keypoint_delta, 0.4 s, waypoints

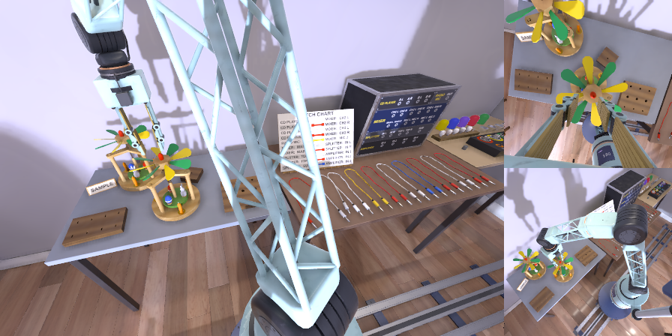R -367 391 596, 5 100 -1, 94 -4 33, 50. Base. Camera 722, 0 64 77, 100 0 0

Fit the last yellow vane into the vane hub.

R520502512486497505488504501 B500500500
